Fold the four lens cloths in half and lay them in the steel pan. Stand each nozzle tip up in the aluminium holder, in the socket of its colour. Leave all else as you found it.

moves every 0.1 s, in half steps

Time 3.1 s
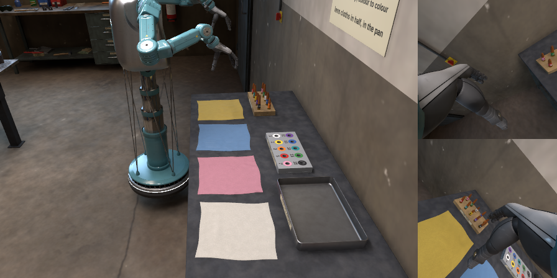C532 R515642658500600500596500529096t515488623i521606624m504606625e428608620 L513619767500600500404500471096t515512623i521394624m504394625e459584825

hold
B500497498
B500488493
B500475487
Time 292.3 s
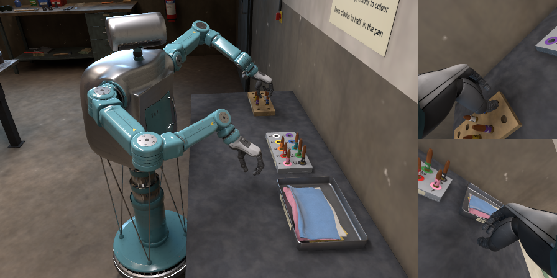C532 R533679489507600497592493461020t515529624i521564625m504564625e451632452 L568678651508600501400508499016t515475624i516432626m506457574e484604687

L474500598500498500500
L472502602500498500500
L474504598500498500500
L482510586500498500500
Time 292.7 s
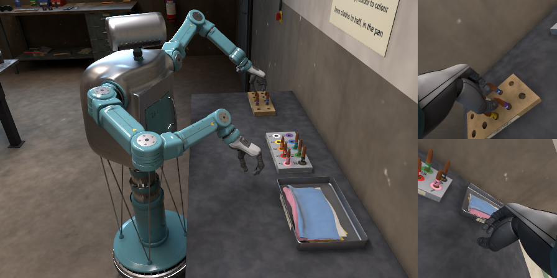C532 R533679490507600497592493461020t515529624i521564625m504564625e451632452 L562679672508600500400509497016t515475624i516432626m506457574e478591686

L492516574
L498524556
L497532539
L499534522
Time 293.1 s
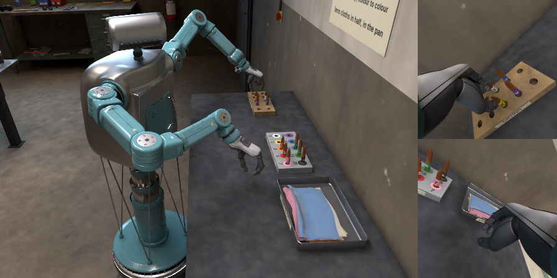C532 R533679490507600497592493461020t515529624i521564625m504564625e451632452 L561684683508600500400508497016t515475624i516432626m506457574e479590685

L500534509
L502532501
L501532498
L500522500
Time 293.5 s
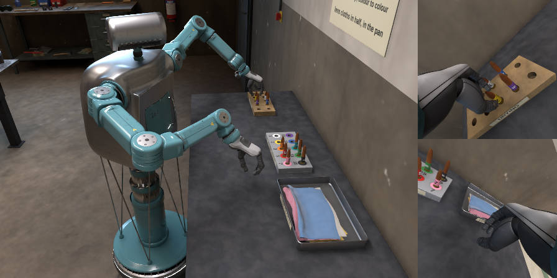C532 R533679490507600497592493461020t515529624i521564625m504564625e451632452 L561691683508600500400508497016t515475624i516432626m506457574e479598688

hold
hold
Li499502499
Lt501496500i500506499
Lt500496500i500505500
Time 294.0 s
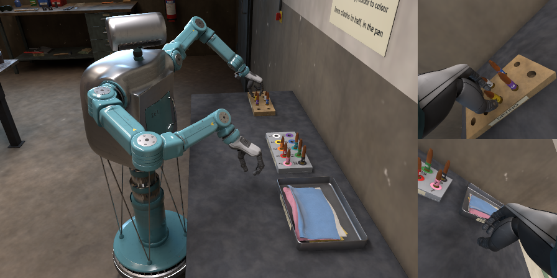C532 R533679490507600497592493461020t515529624i521564625m504564625e451632452 L561692683508600501400508497013t515474624i515435625m506457574e479599688

Lt500496500
Lt500496500i500504500
Li500505500
Lt500497500i500505500
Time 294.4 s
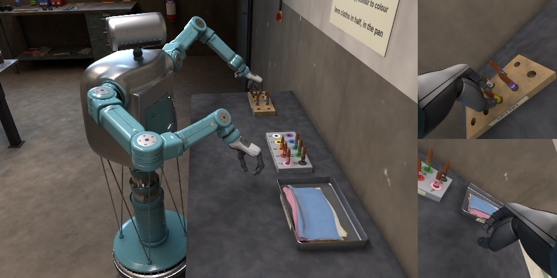C532 R533679490507600497592493461020t515529624i521564625m504564625e451632452 L561691683508600501400508497006t515469624i516440625m506457574e479599688

Lt500497500i501505500
Lt500496500i500501500
Lt500496499i501505498
Lt501491497i502510496m500500497
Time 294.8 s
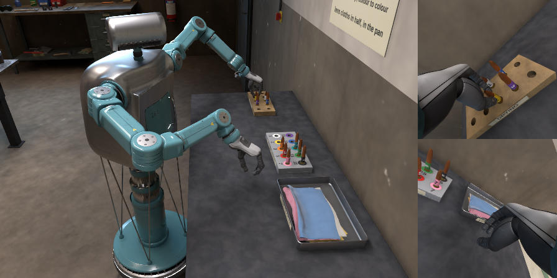C532 R533679490507600497592493461020t515529624i521564625m504564625e451632452 L561691683508600501400508497004t515468624i516442625m506457574e479599688

Lt502486495i503516494
Lm500500497
Lt501486496m500500497
Lm500500497
Lm500500497
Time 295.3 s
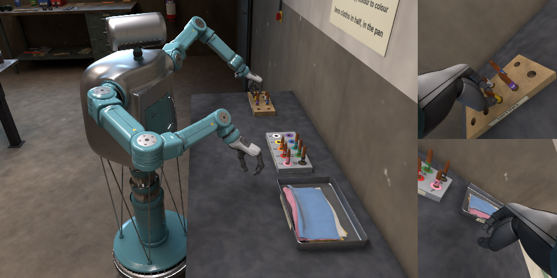C532 R533679490507600497592493461020t515529624i521564625m504564625e451632452 L561691683508600501400508497003t515467624i517443625m506456570e479599688

hold
Lt502486495m500500497
hold
L498500499
Lm500500497
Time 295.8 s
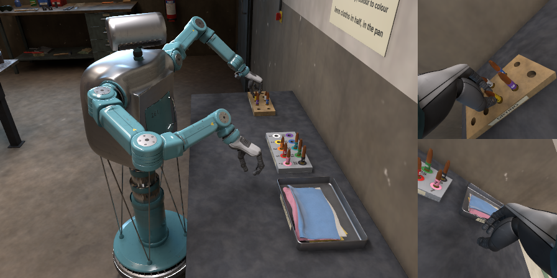C532 R533679490507600497592493461020t515529624i521564625m504564625e451632452 L561691683508600501400508497003t515467624i517443625m507456566e478599688

hold
hold
L501488498m500499499
L501474498
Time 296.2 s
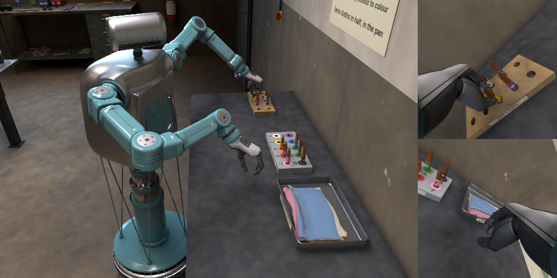C532 R533679490507600497592493461020t515529624i521564625m504564625e451632452 L561691683508600501400508497003t516467624i517443625m507456563e478598688

L500466500
L500464500
L500466500
L501470498
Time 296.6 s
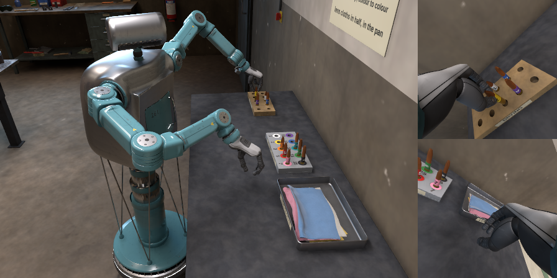C532 R533679490507600497592493461020t515529624i521564625m504564625e451632452 L561684683508600501400508497003t516467624i517443625m507455563e479590685

L501480498
hold
hold
hold
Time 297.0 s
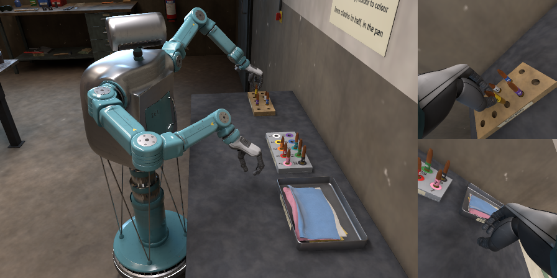C532 R533679490507600497592493461020t515529624i521564625m504564625e451632452 L561681683508600501400508497003t516467624i517443625m507455563e480587683

L499476502
L499452502
L501440498
L500442496e517438444
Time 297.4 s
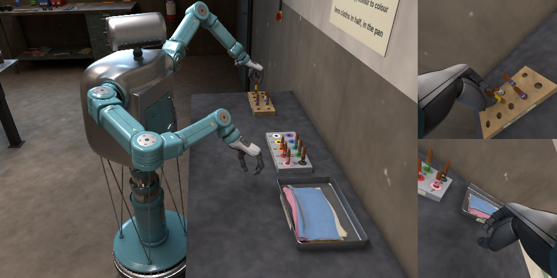C532 R533679490507600497592493461020t515529624i521564625m504564625e451632452 L561673683508600501400508497003t516467624i517443625m507455563e483577675

L500448480e506450454
L500456462t503486496e497460463
L506470436e488476483
L510482418e476498513
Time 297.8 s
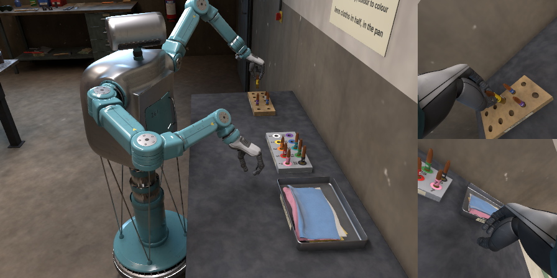C532 R533679490507600497592493461020t515529624i521564625m504564625e451632452 L562664675508600501400508497003t516467624i517443625m507455563e482569668

L511494406e478524538
L512502399e492540540
L515504397498502499500e511540527
L516504395e528534511
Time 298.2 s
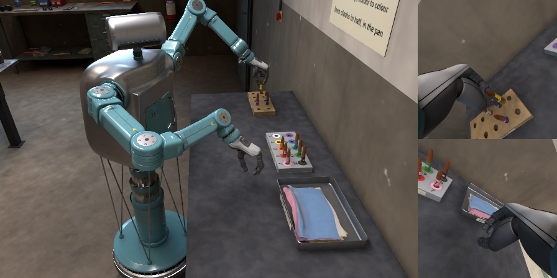C532 R533679490507600497592493461020t515529624i521564625m504564625e451632452 L564663654508600500400508497003t517467624i517443625m507455563e481575675

L516504395e541528497
L514504396e552524484
L514506396e557516472
L516506395e561508456
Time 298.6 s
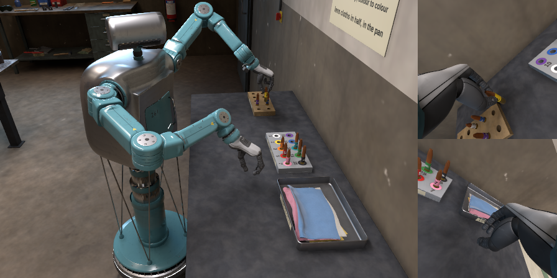C532 R533678490507600497592493461020t515529624i521564625m504564625e451632452 L567664632508600500400508498003t517467624i517443625m507455563e491580672

L516516399500502500500e565504442
L517526402
L518530405500504500500
L516534406e559528439
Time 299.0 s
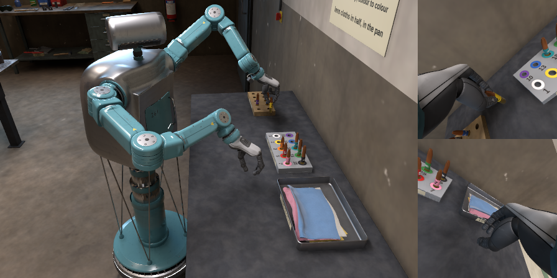C532 R533679490507600497592493461020t515529624i521564625m504564625e451632452 L571669611508600501400508499003t517467624i517443625m507455563e505581657

L517534407497502501500e555542449
L517534408499502502500e552550449
L515534407e548542436
L515534407500502500500e543544432
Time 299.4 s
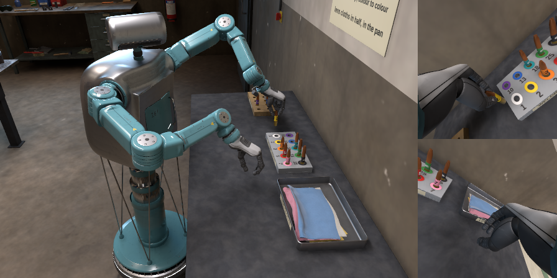C532 R533679490507600497592493461020t515529624i521564625m504564625e451632452 L574677591506600501400506500003t517467624i517443625m507455563e517590644

L512530417e533540438
L507528433e524530445
L502528448e518530458
L502526459e515534474
